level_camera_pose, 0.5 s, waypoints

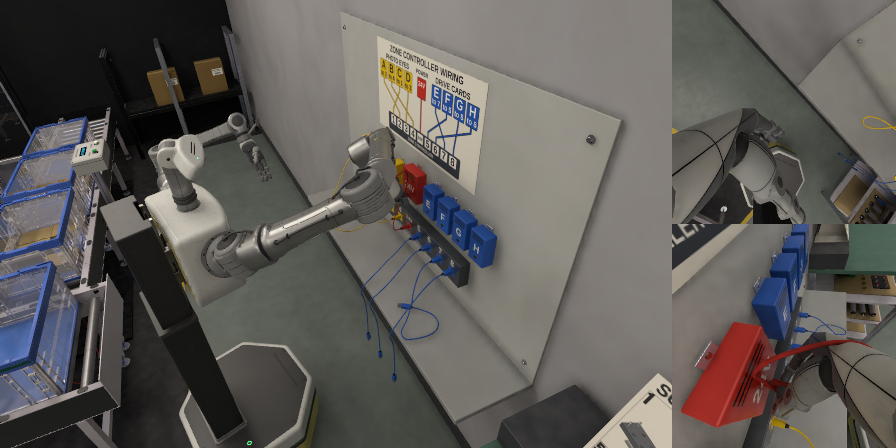R 152 793 1167, 38 75 54, 34 43 -84, 0, tips 18 39 122, 19 61 123, 7 49 68, -11 46 60. L -399 865 1565, 33 38 -86, -14 -89 -44, 104, tips 9 10 133, 25 -112 135, 6 -113 135, -11 -113 131. Base. Camera 1856, -6 60 80, 100 10 0
R538698542538575554534543416000t500500500i500500500m500500500r500500500 L400716641533538414486411456104t500500500i500500500m500500500r500500500 B500500500

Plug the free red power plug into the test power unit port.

R540698543538575554534543416000t503524489i505477486m500499501r500499501
